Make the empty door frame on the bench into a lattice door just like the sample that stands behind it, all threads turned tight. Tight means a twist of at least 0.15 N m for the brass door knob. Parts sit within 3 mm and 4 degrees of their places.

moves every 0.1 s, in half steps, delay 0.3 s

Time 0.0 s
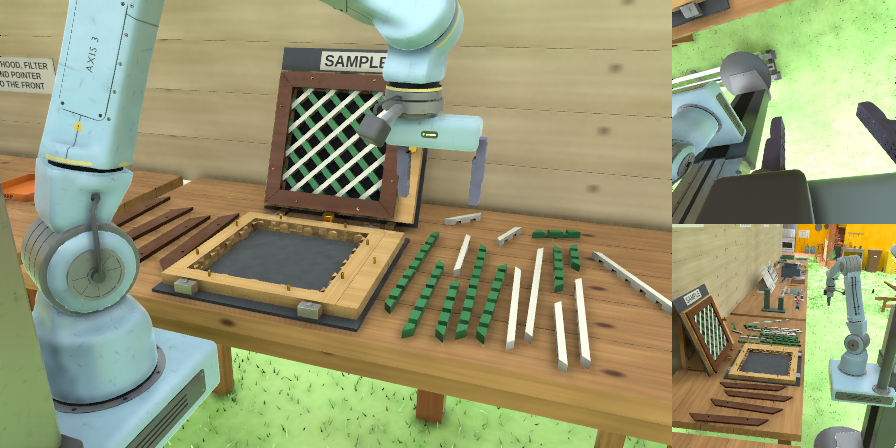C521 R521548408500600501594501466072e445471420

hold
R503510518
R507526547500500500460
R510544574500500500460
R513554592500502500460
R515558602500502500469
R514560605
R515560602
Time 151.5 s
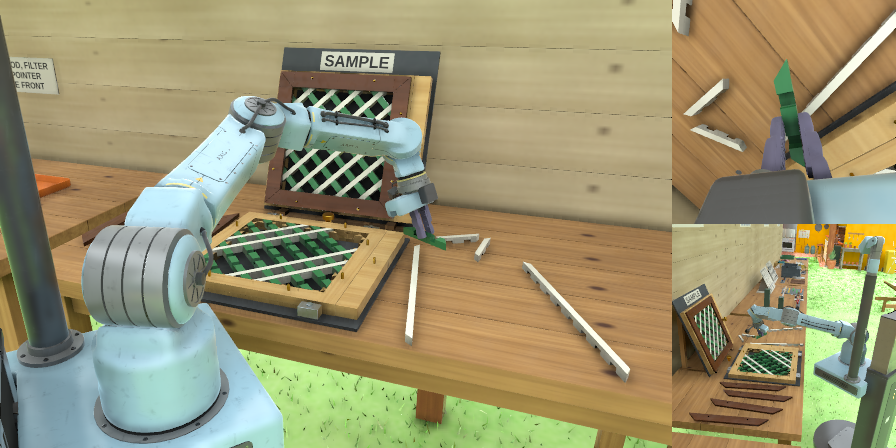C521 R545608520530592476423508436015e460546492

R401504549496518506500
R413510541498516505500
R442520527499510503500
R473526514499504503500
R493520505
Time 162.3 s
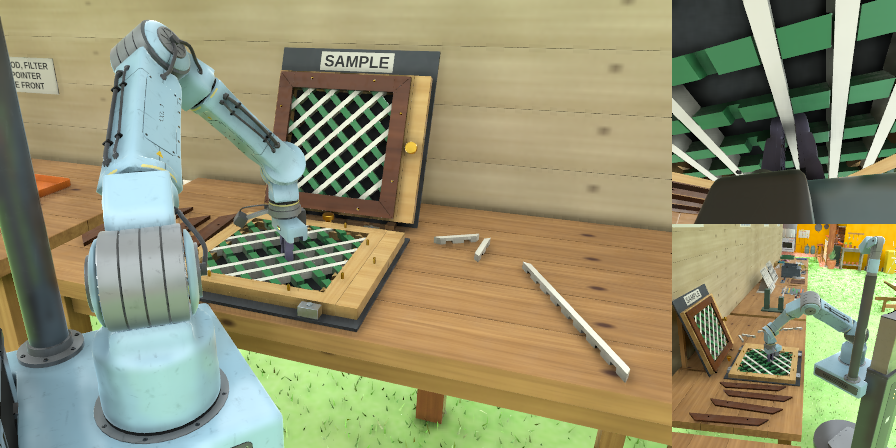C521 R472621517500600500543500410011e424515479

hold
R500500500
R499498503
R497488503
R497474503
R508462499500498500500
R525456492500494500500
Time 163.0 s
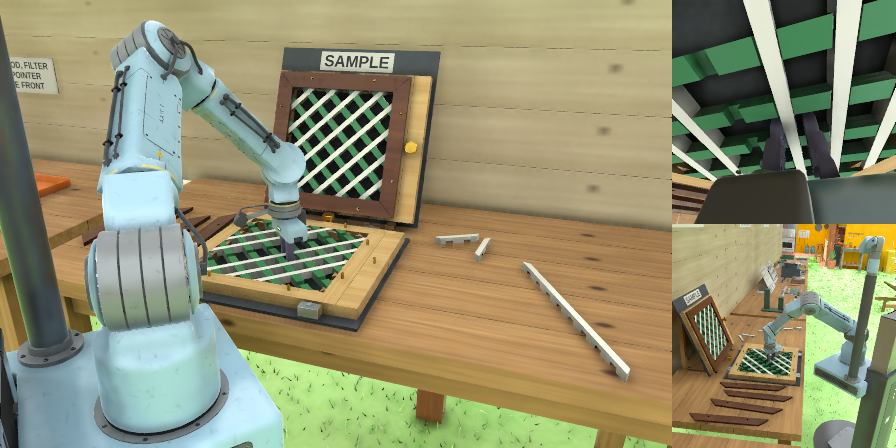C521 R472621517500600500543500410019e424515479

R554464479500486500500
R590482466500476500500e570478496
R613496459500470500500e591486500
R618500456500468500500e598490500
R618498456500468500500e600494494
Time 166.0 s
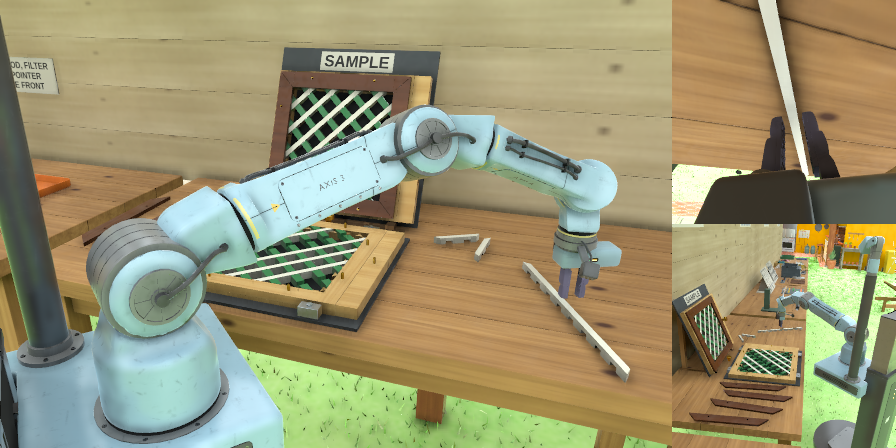C521 R603616468500600500600500509019e528541445

R499532494
R500538496
R502530499
R503520501
R504512500501500502481
hold
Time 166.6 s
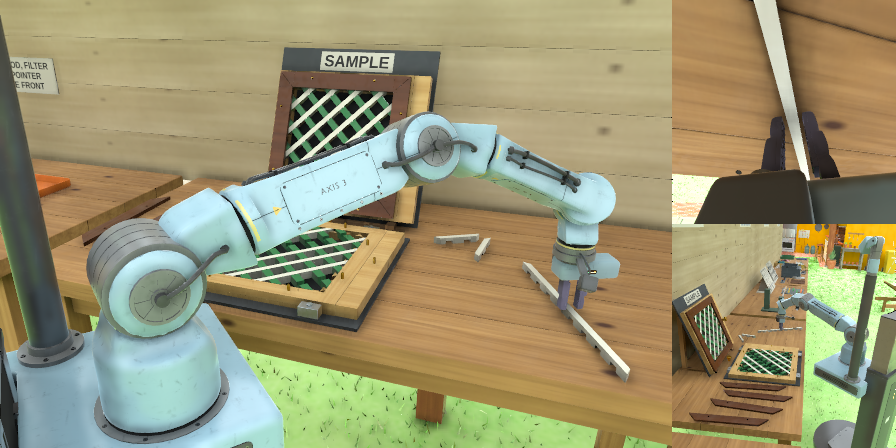C521 R603622467500600500600500509019e529544445

R502502499
hold
hold
hold
R499496498
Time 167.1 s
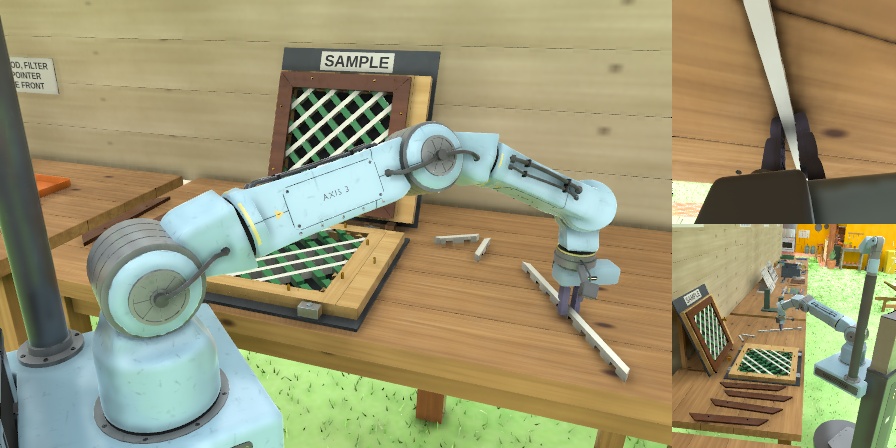C521 R603625467499600500600501509011e530547444

R496466502
R487436505499494498500e479450511
R454430520499480498500
R422448536500468500500
R400468545500460500500
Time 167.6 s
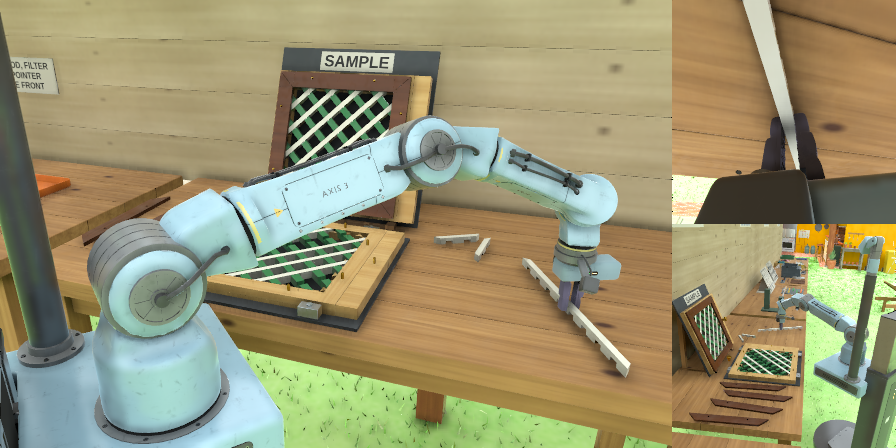C521 R603620467500600500600500510011e529545444

R388488548500454500500
R384498549498452501500
R387498550498454501500
R387498550501454502500e438450522
R388500548501454502500
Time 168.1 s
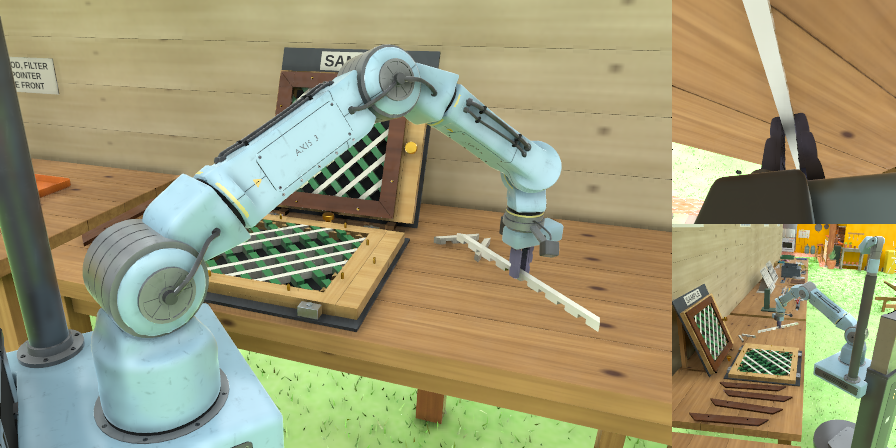C521 R579610477501600500590499543011e514521451

R388500548500454500500
R389500550500454500500
R385500551500454500500
R388500548498454501500
R386498549500452500500
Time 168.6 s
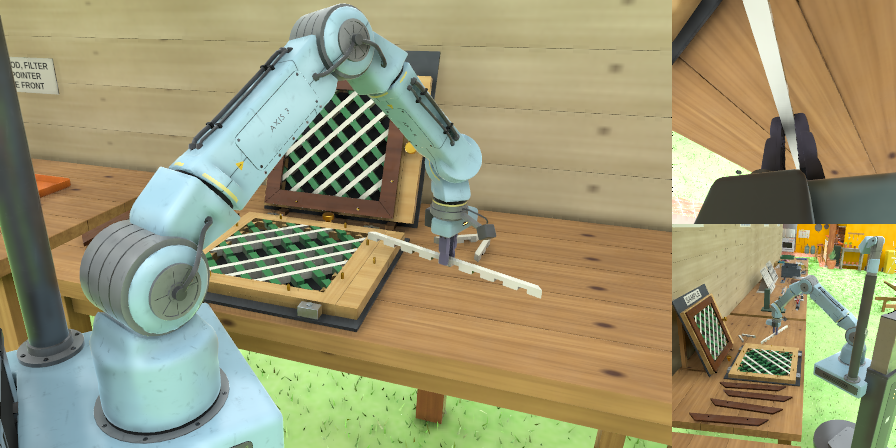C521 R549610491500600500564499577011e498508456

R386498549500454500500e442482518
R386500549500454500500e441488521
R387500550500454500500e445492519
R386500549500454500500e449494517
R384500549501454502500e449496517
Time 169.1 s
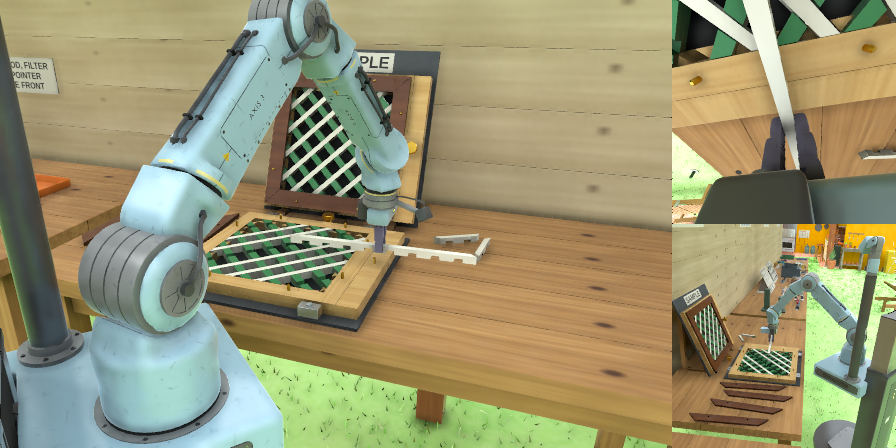C521 R515610505500600500520500598011e479500461

R386500549501454502500
R390500547500454500500
R393500545500456500500
R407504542500462500500
R437512527500474500500
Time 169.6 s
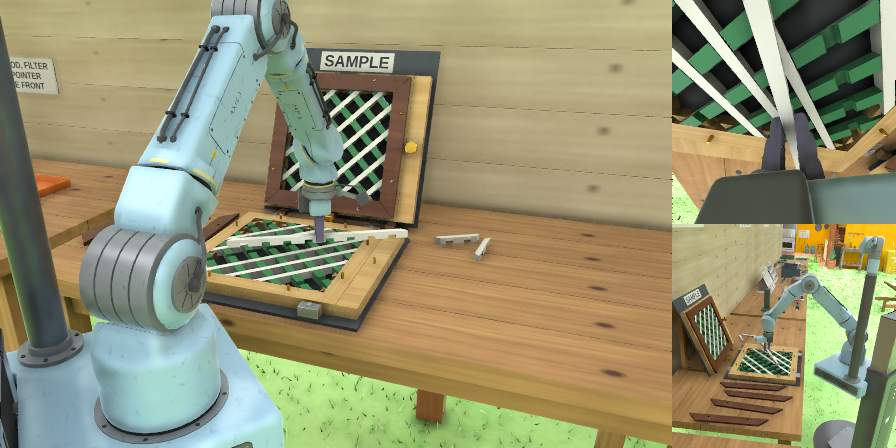C521 R487610517500600500481500598011e468499465

R469520513500488500500
R489516505500496500500
R496510502
R500504500
hold
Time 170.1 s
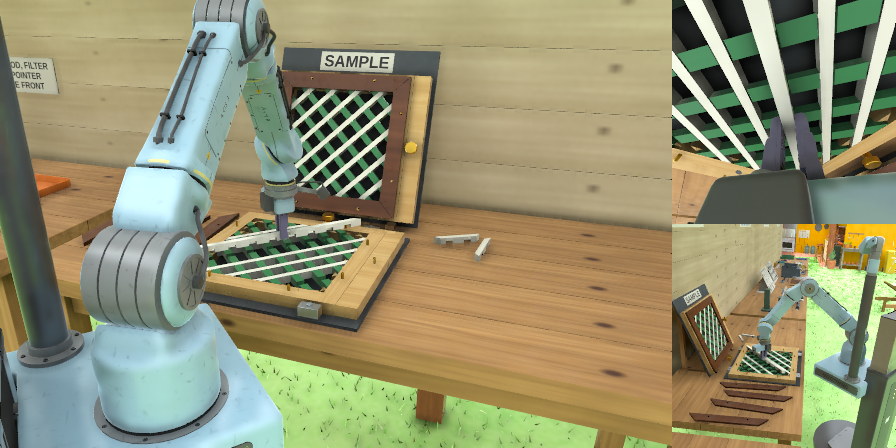C521 R470614525500600500457500590011e459503470

R500502500
hold
hold
hold
R500506496499500503500
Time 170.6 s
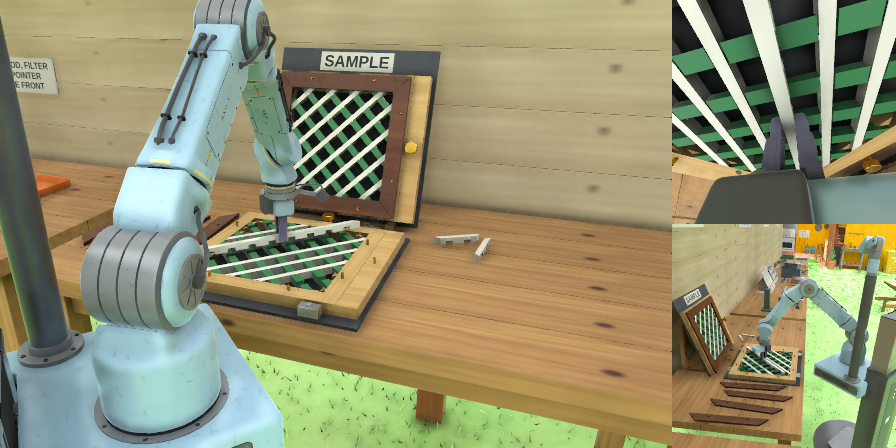C521 R470614525500600500457500590011e459503471

R498514494
R498516496499500503500
R499512498
R500510500
R498510501
R499510503
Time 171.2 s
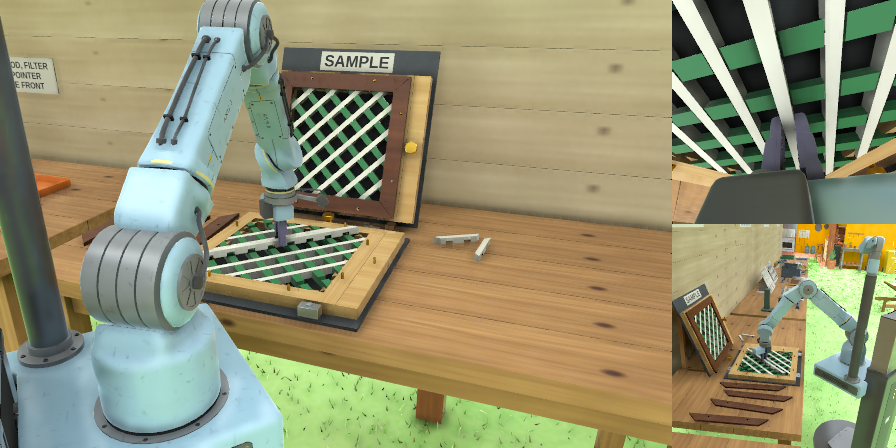C521 R469617524499600499457500590011e461505472

R501512502
R500514500
R500512500
R500508500
hold
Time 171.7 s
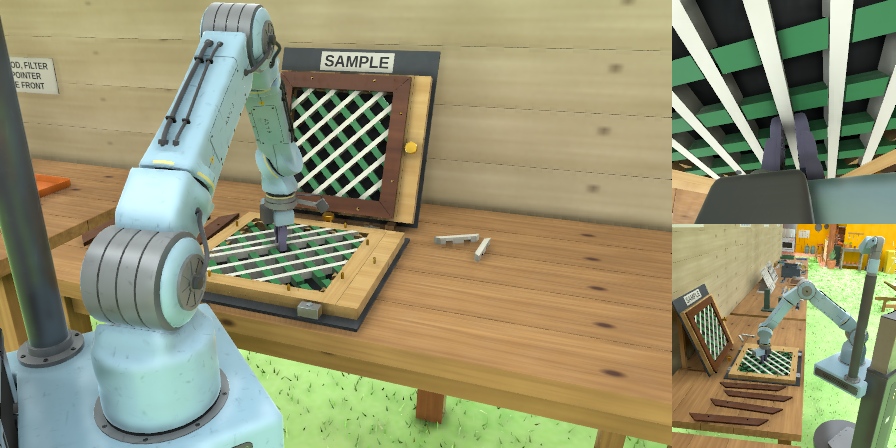C521 R469620525498600499457500590011e461506473

hold
R500504500500500500510
R500504500500500500508
R500504500
hold
R500500500
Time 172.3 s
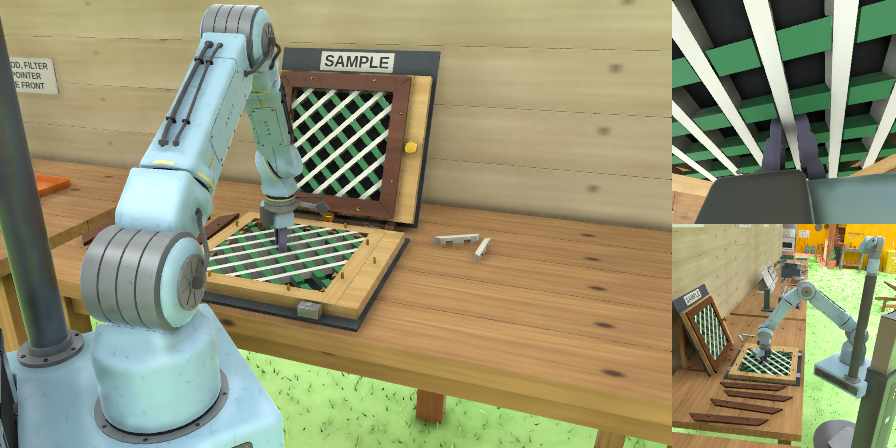C521 R469621524499600500457500590016e461507473

R501498497
R500486496
R501470497
R509458501e493476483
R522454506501502497500e495476483
R549464514503504492500e503486488
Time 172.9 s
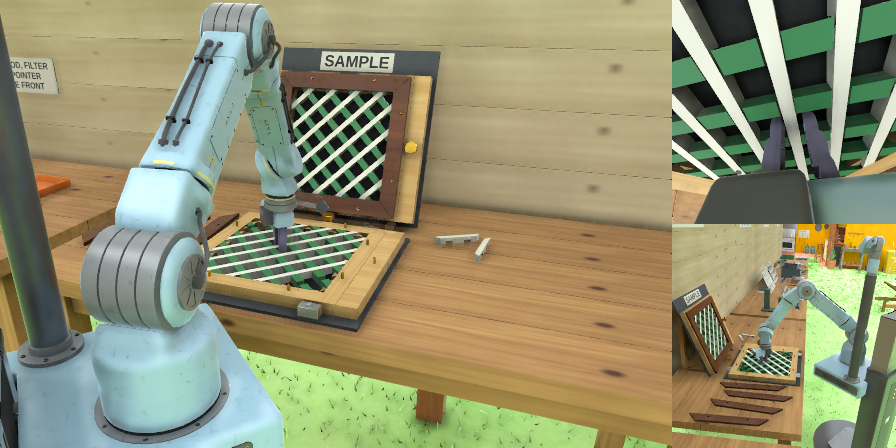C521 R469619524499600500457500590019e461506473

R586482522506506484500
R611496527507508482500
R616500527509510481500
R620500527508510479500
R617500529508508479500
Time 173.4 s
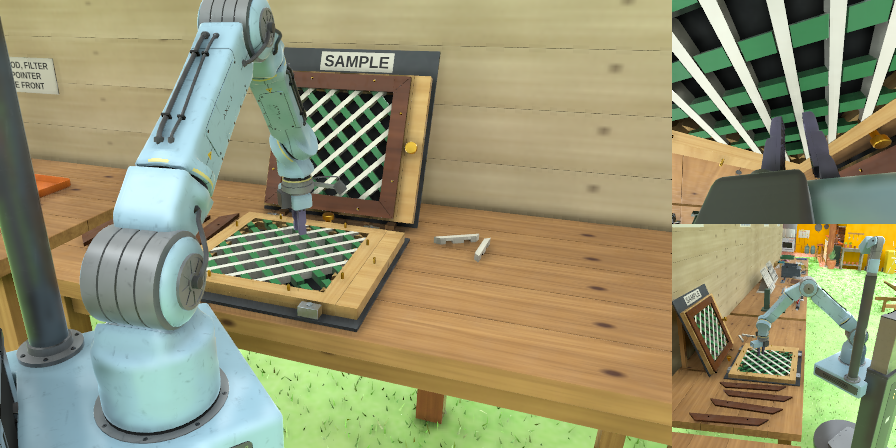C521 R486611528508600503461500592019e463504470

R619500530508508479500
R618500528508508477500e520540522
R616500527508508477500e519546524
R617498529508508477500
R618498528506510478500
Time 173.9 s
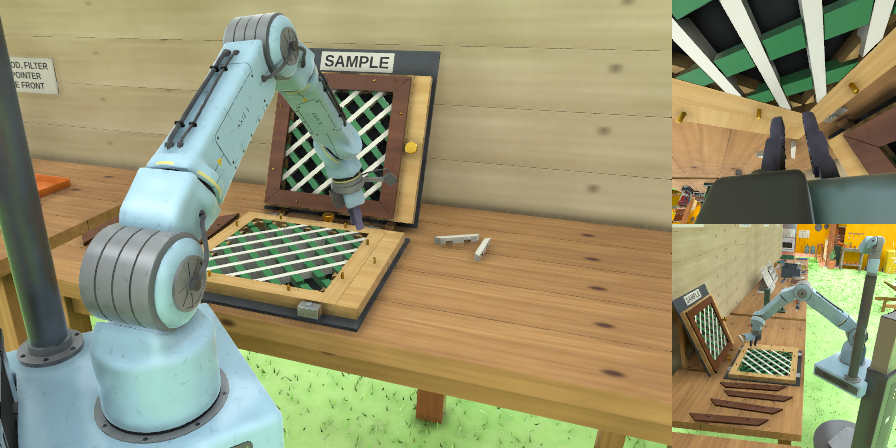C521 R519611535528596509469500595019e471513475

R618498528506510478500
R614500528506508478500
R618498526506508478500
R611504527507508480500
R601510522505508481500
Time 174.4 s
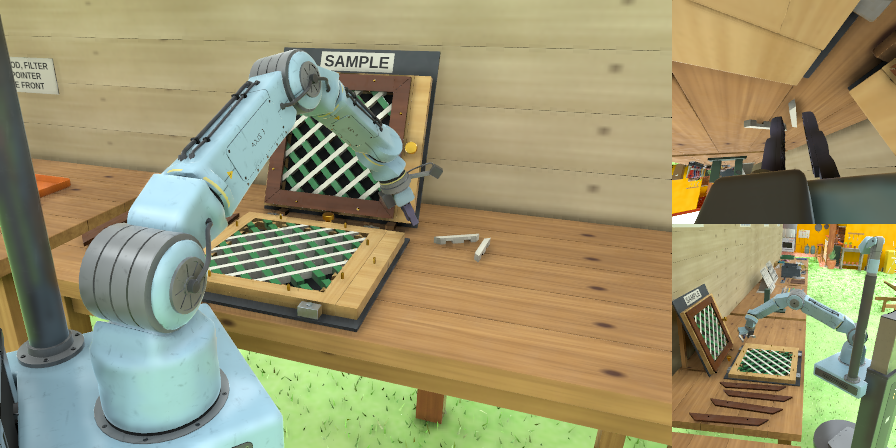C521 R550610543547587511477501597019e481529480

R575518518504506483500
R537526510
R513524505
R503516501
R500508500
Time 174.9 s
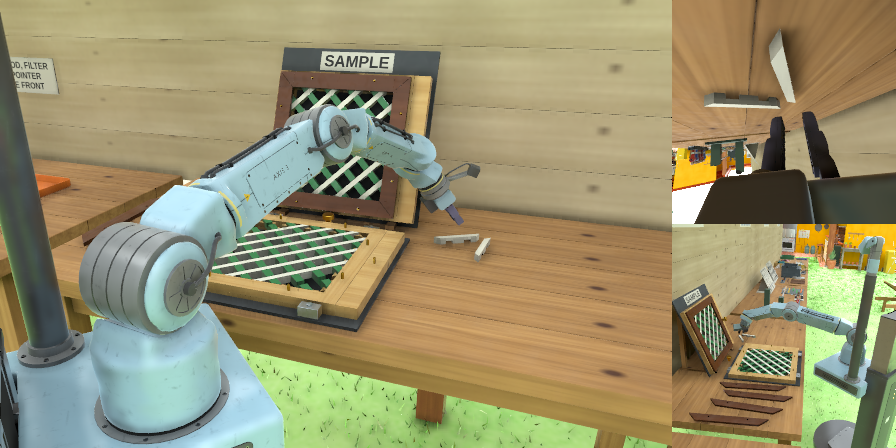C521 R573614548560579510483500599019e492550482

hold
hold
hold
R500514500
R499528498
R499534498
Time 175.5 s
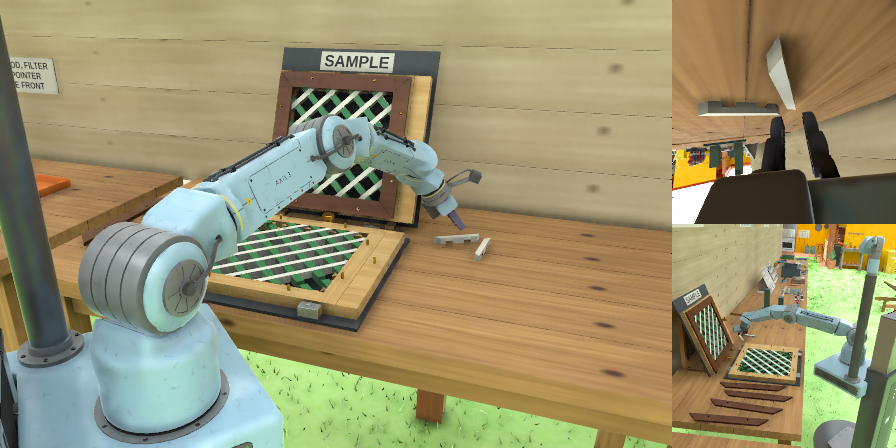C521 R573616548560579510483500598019e492552482

R500530500
R499522503
R500514504502500499481
hold
hold
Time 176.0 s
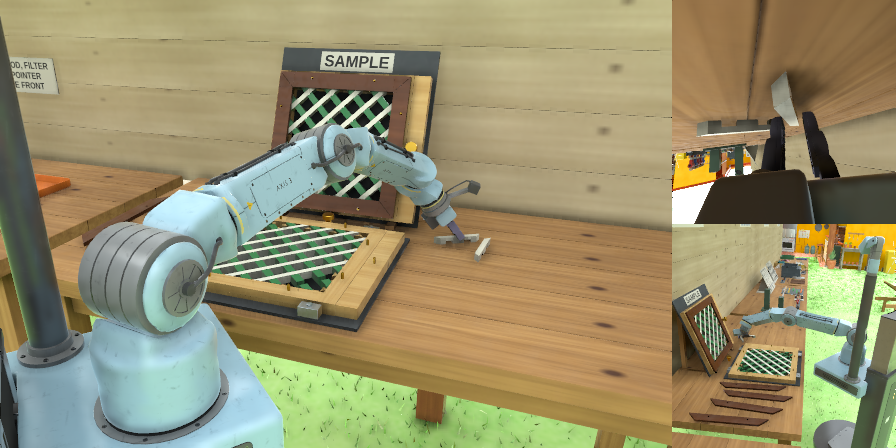C521 R573623548560579510483500598019e493555483

hold
hold
hold
R499494498
R497466497
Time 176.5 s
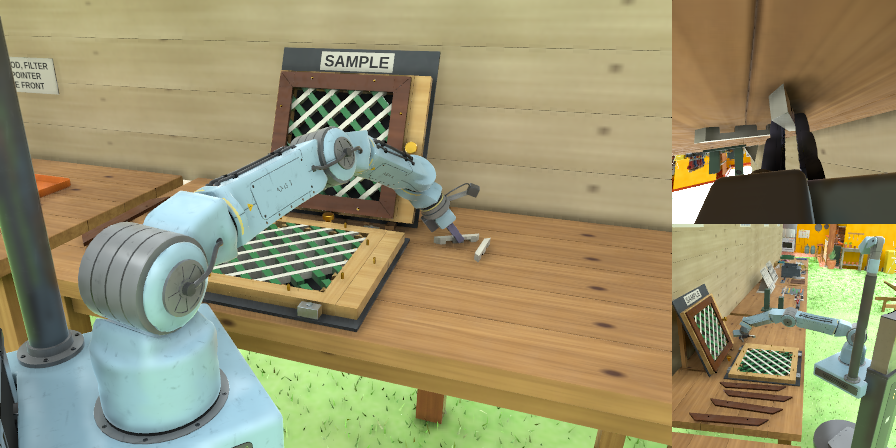C521 R573624548561579511483499598011e493557483

R491438495
R476440484500498500500
R459462470498496501500e451412501
R449470463498496501500e444414500
R444476456500496500500
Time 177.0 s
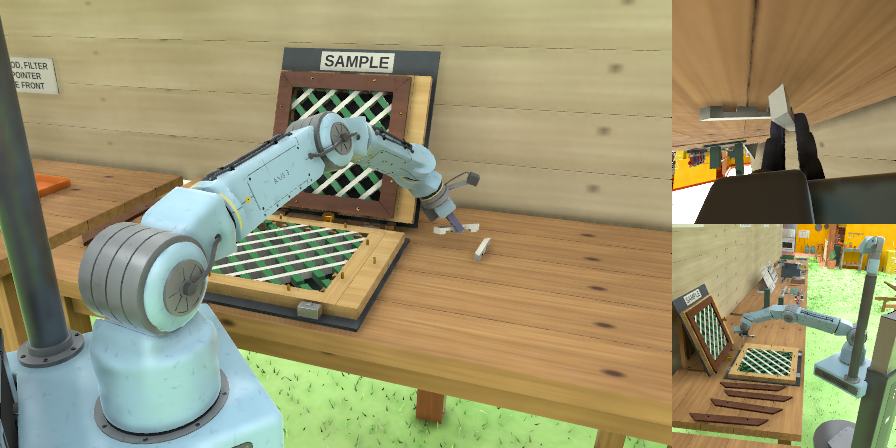C521 R572615547561579511482499598011e491550483

R434488448500494500500
R424498443500492500500
R414500436498492501500
R407502429498492501500
R405500425500492500500
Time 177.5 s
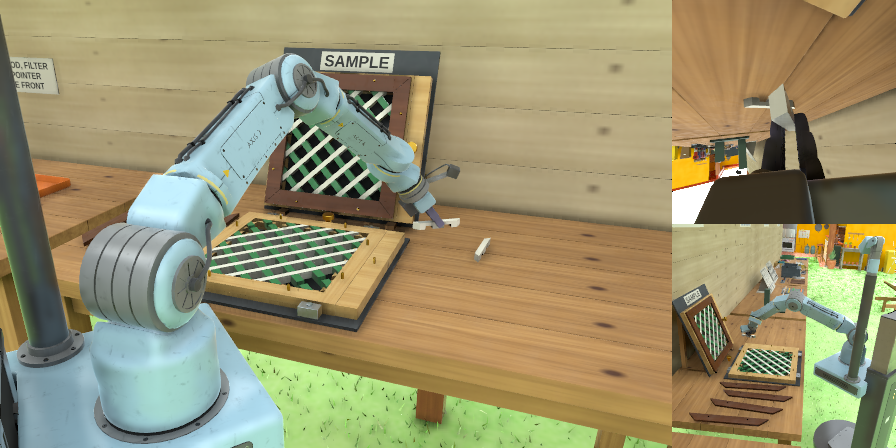C521 R556609535560579515477499597011e477527481

R403502424500492500500
R405502425498492501500
R405502425498490501500
R405502425498490501500
R406502427497492499500
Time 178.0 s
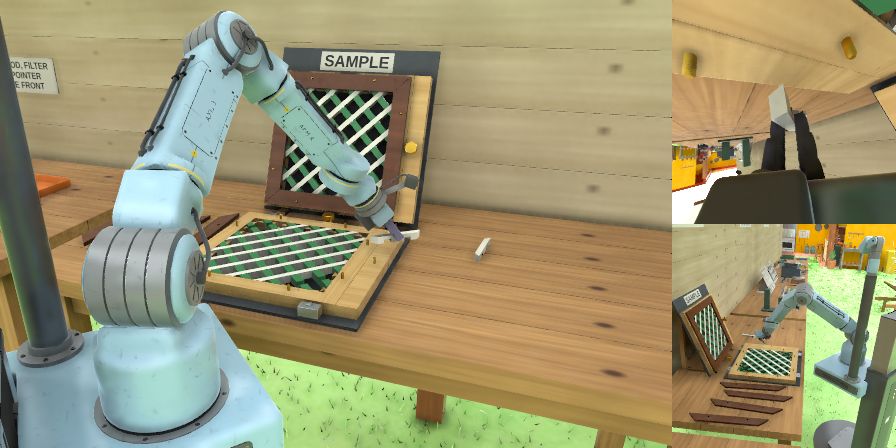C521 R528609514558579520469499595011e449510477

R403502426499492498500e407486476
R406502427500492500500e414488471
R415502432498492501500e419494474
R422506440498492501500e427500477
R449516461e453510492
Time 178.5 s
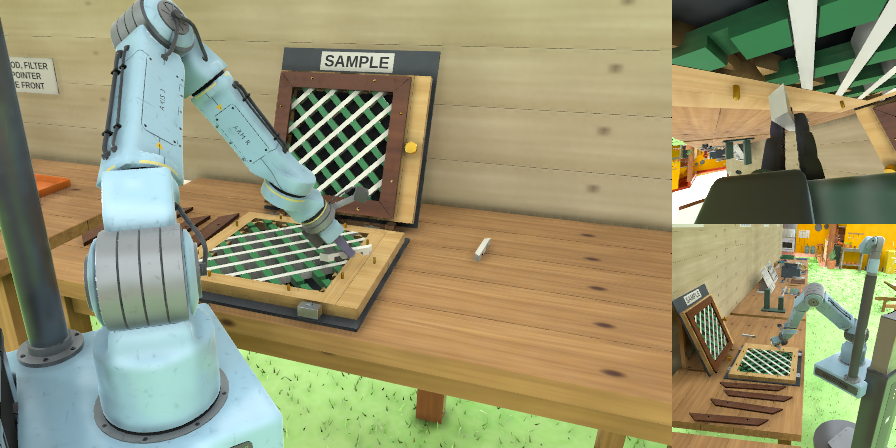C521 R502609494557579525460499592011e424505471

R476522480e476520506
R493518494e491518510
R497510499e499510507
R498504501500498500500e500504504
R501502502e501502502
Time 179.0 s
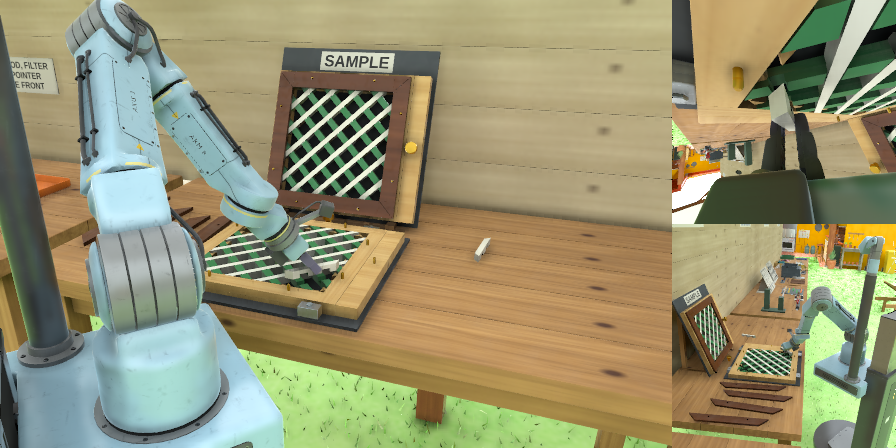C521 R490613484556579526457500590011e413507469

R500502500e501502502
Re500502500
hold
hold
hold
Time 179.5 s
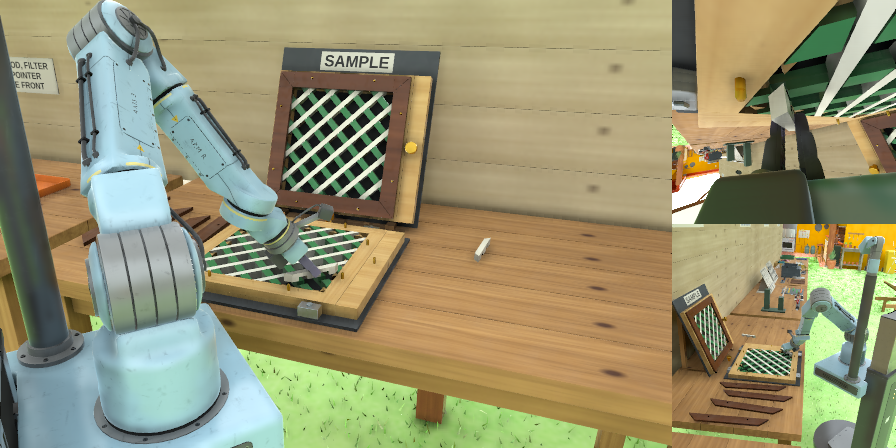C521 R490614485555579527456500590011e413508470

R500506500
R499512498500502500500
R499514498
R500510500
R500510500
R500510500
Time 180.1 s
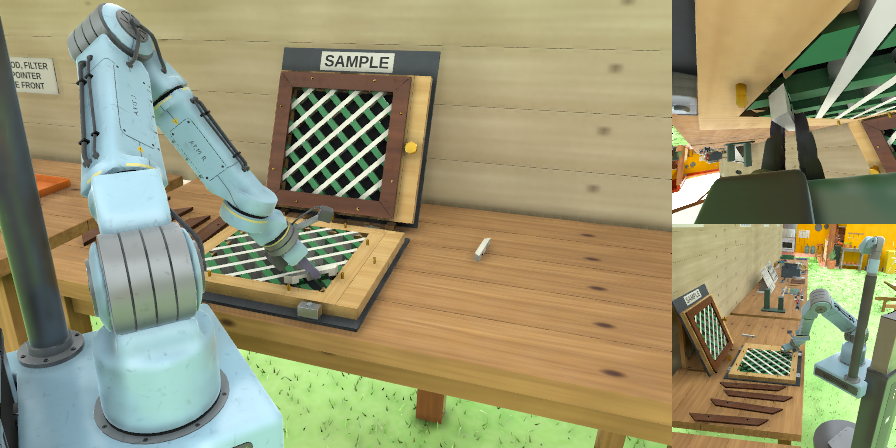C521 R490615484555579527457500590011e412509471

R499510498
R501512497
R500514500
R500514500
R500508500
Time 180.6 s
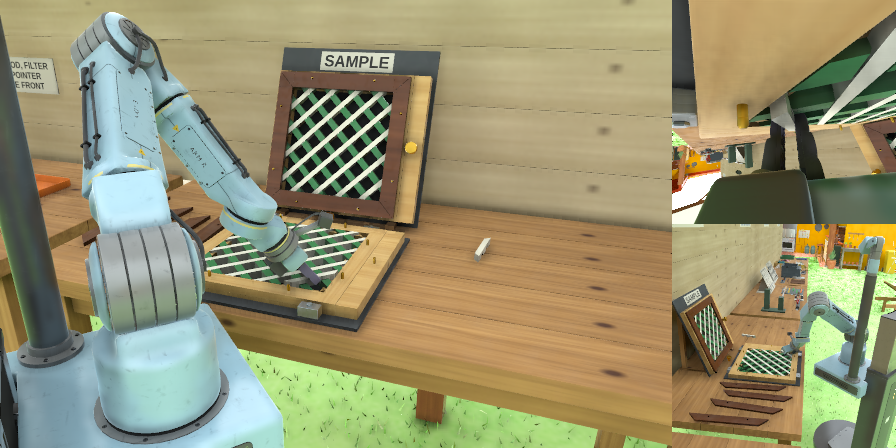C521 R490618484556579526457500590011e412513473

hold
hold
R500506500500500500510
R500506500500500500508
hold
hold
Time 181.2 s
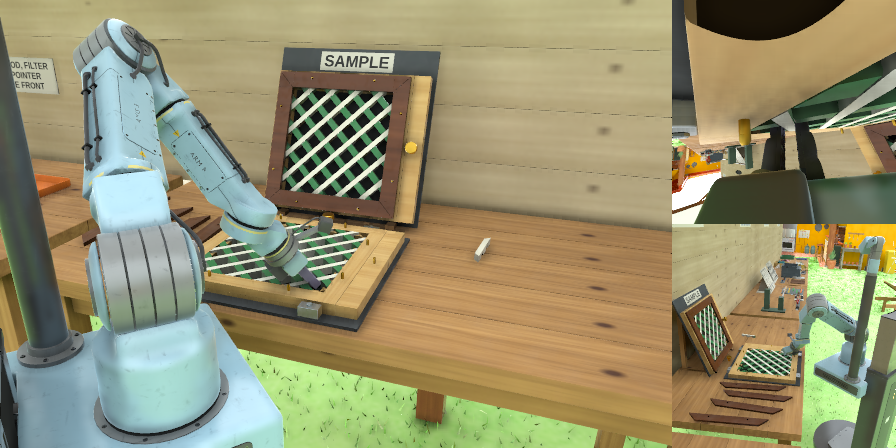C521 R490619484556579527457499590011e412515474

R499498498
R501496497
R503488497
R501472497
R504458500498504501500
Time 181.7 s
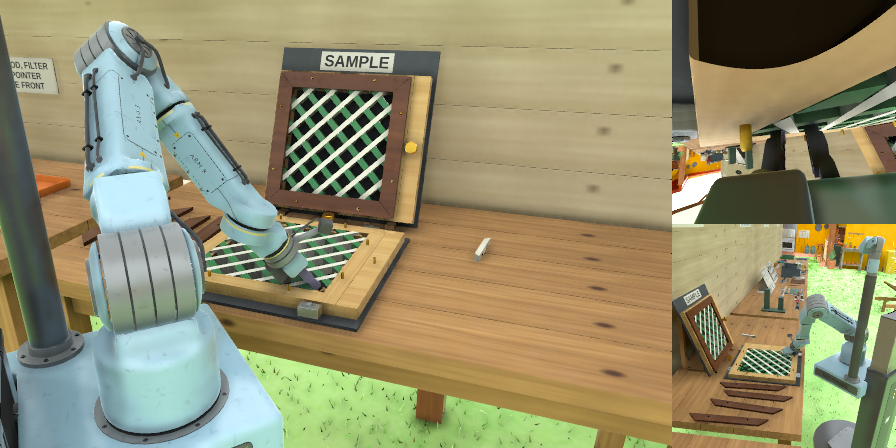C521 R490620484556579527457500590019e412515475

R513452505497510503500
R529464516497522508500
R547482523495536515500
R560496529495546519500
R565500531496550521500
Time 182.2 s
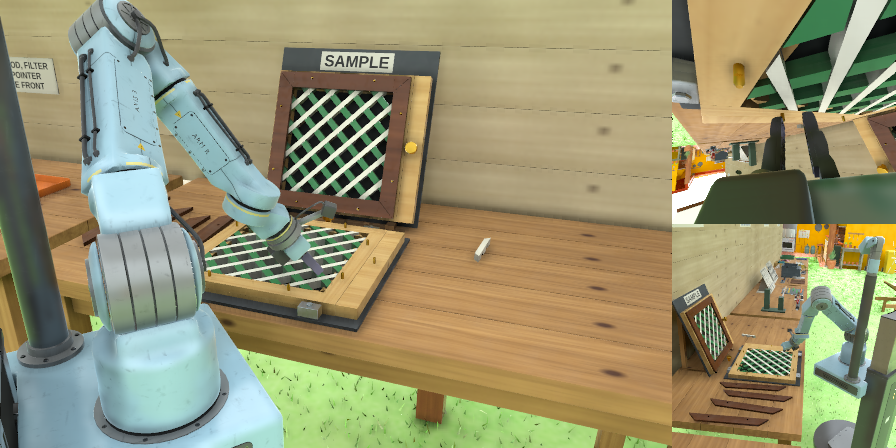C521 R493610485555581521465500594019e417503468

R562500532498550520500
R562500532500550522500e603502506
R560502533503550523500
R561502535505550522500
R560502533506550519500
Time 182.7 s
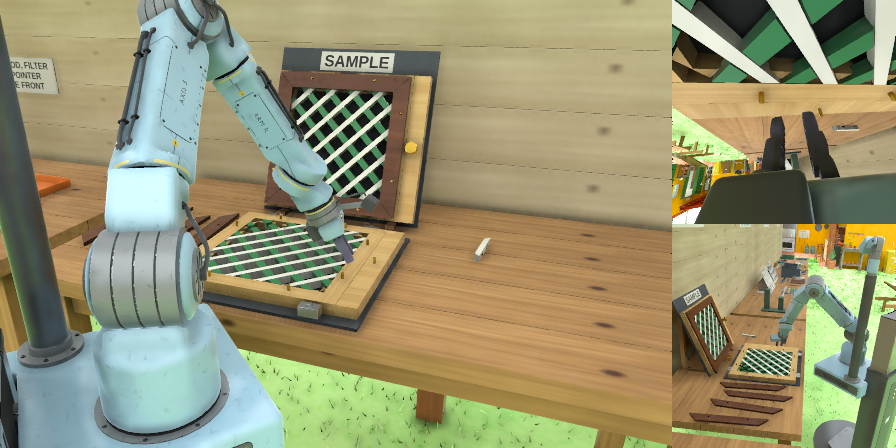C521 R508610492545589498505500600019e441499468

R559500536508550518500
R559502536510548519500
R561500535512548519500
R561500537513550516500e562542508
R560500540515550515500e559546510
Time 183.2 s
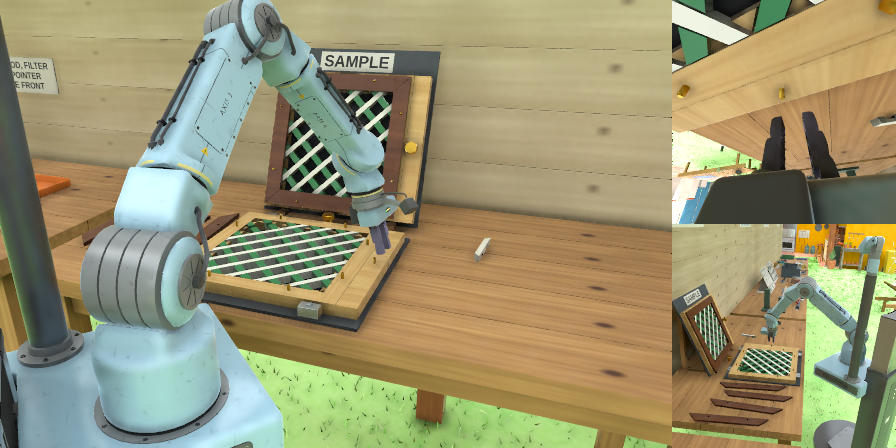C521 R526611503520597488554500584019e468506471

R560502538517548514500
R561500537518550512500
R562502539517550510500
R561500541519548509500
R565500540520548507500
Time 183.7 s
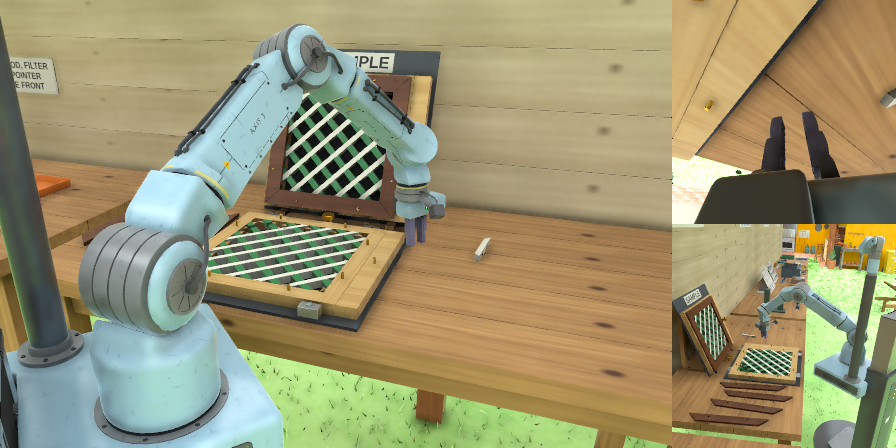C521 R543611513502600497586500551019e485518472

R565500540522550506500
R563500541523550503500
R567498541522550501500
R567500541521550498500
R567502541522550495500
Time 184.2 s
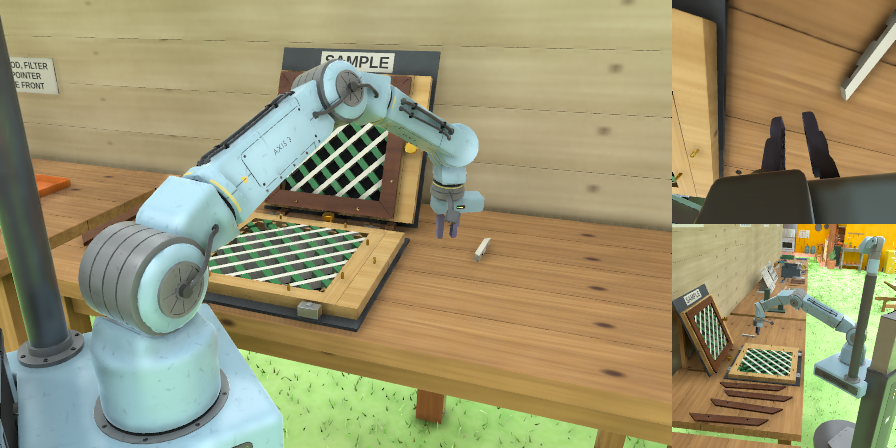C521 R558611523498599513599500511019e496528472

R567502539521548493500
R563506536519544494500
R549516527515534494500
R526526515509520496500
R509524507
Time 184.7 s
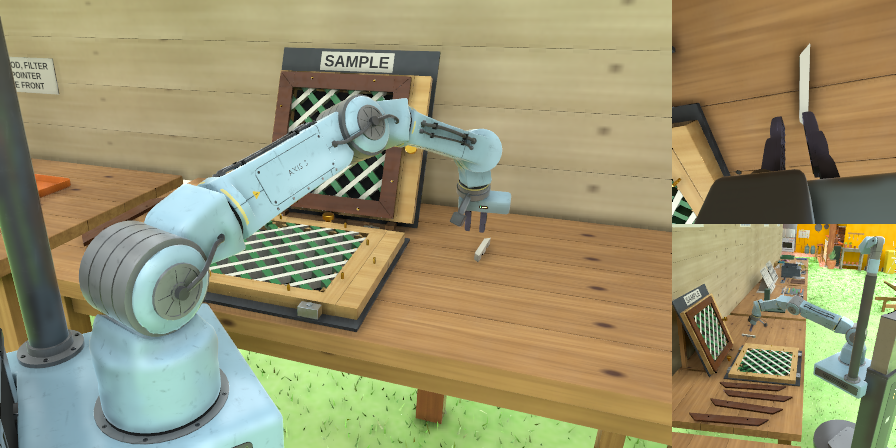C521 R577611535512594531593500463019e507546471

R505516502
hold
hold
R500500500
hold
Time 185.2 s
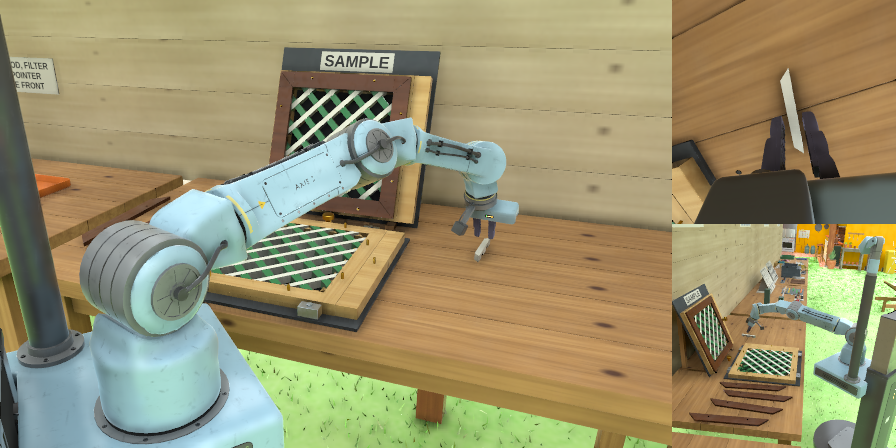C521 R581616537517593534589500455019e509552471

hold
R497516499
R497532497
R497538499
R499530498
R502522499
R504512498499500498481
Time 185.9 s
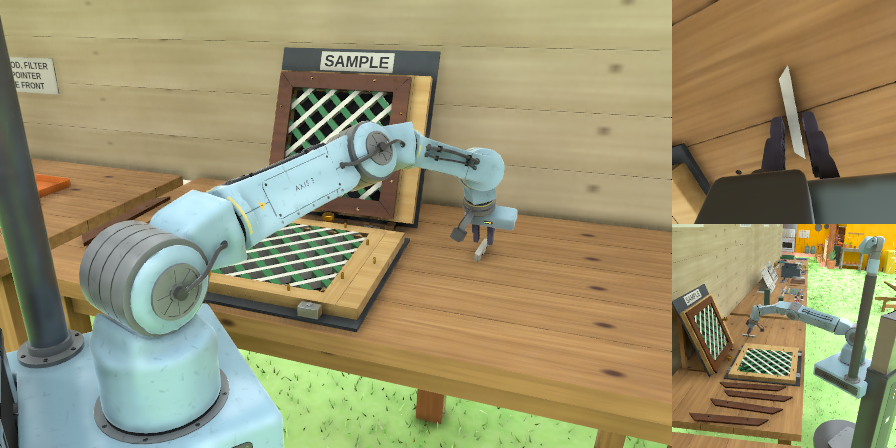C521 R580620536517593534589500455019e509553471

R504506498
R502502499500500500500
R500500500
R500494500e493498503
R496466502
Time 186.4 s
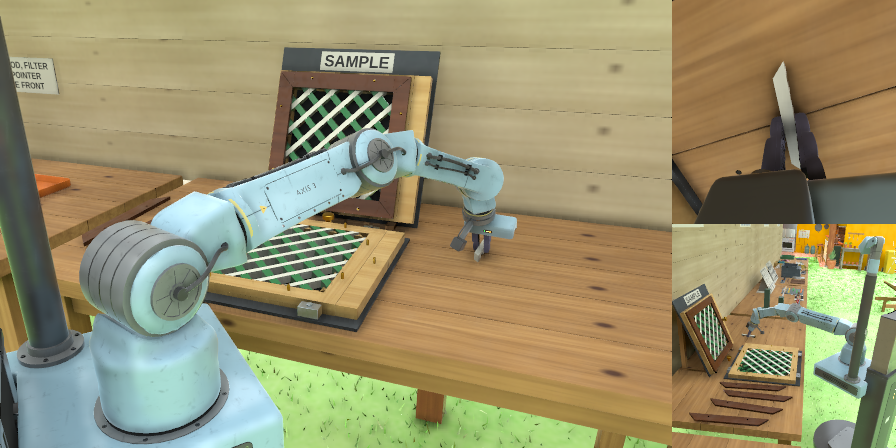C521 R581624536517593533589499455012e509556471

R488440503500502500500
R459436506500506500500
R431450512500510500500
R408466518500512500500
R394484517498516501500
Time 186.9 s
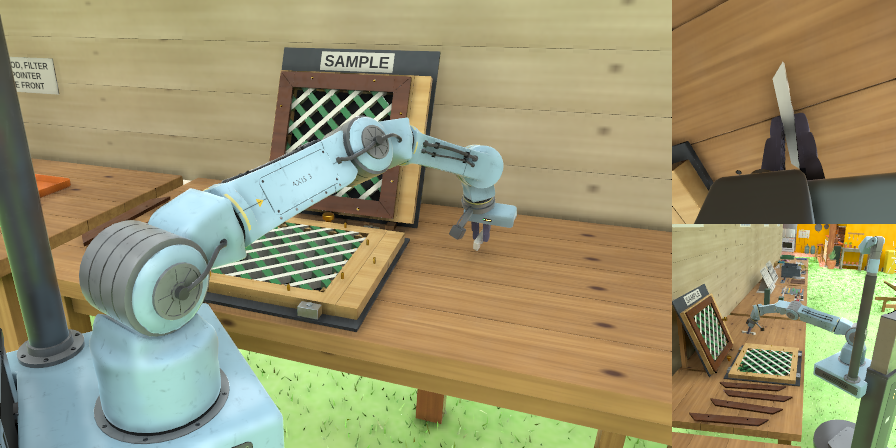C521 R577614537518593533588500453011e504546473

R384496519498518501500e395448534
R379500521500518500500e390458532
R379502521500516500500
R380502520498516501500
R383502521498518501500
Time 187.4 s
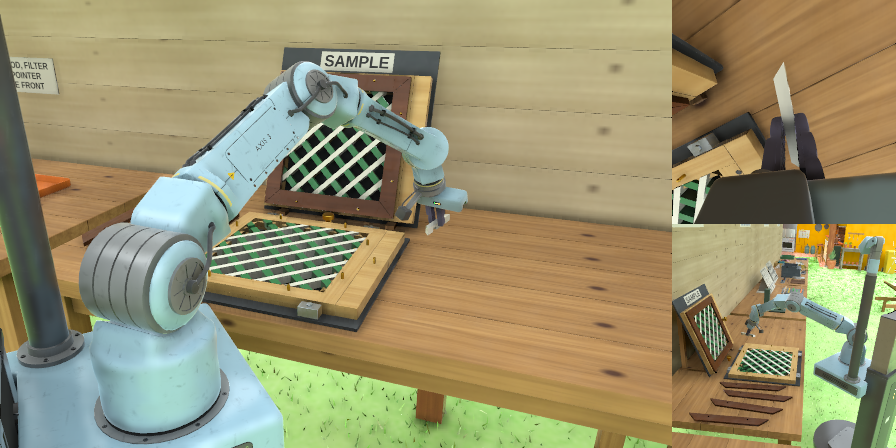C521 R549610542523592531580500440011e478528481

R379500521500518500500
R379500521500518500500
R380500520500518500500
R380502520498518501500e388516507
R380502520498516501500e388524502
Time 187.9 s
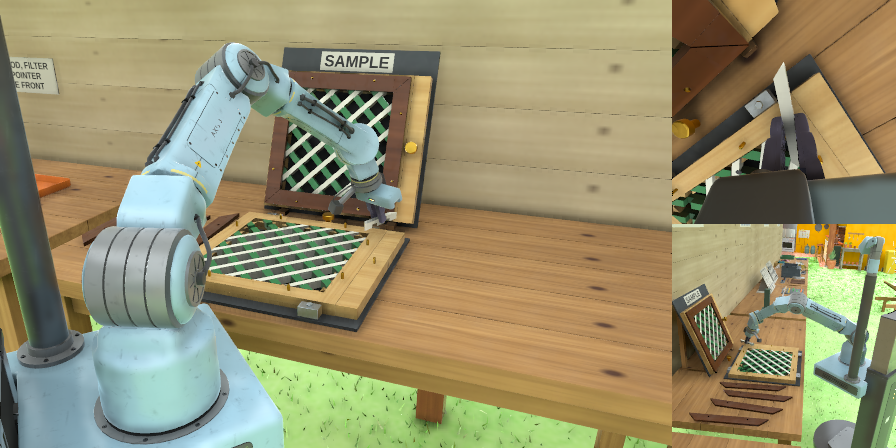C521 R517610547527592526569500428011e450524485

R380502520500516500500
R383502521500518500500
R383502521500518500500
R380502520500516500500
R386502518500516500500
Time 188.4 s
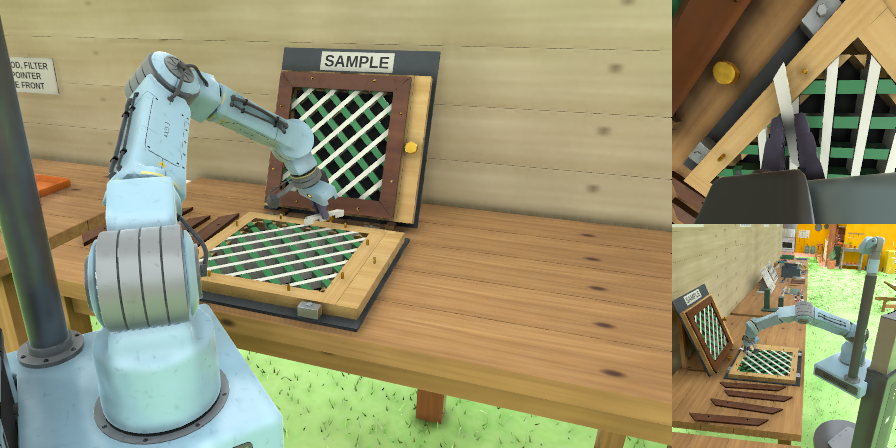C521 R487610552531593522558500419011e426527485

R399504517500516500500
R421510514500512500500
R451518508
R484520503500502500500
R496514502
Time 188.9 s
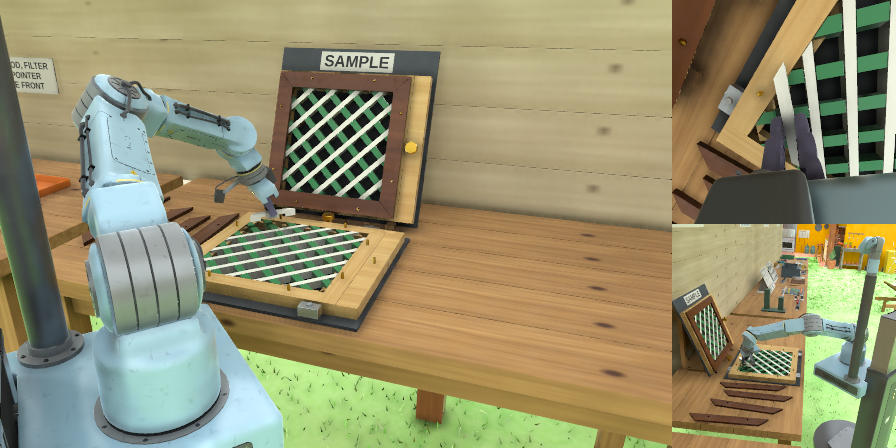C521 R458611558534593517544500410011e404536482

hold
R500502500
hold
R500502500
hold
hold
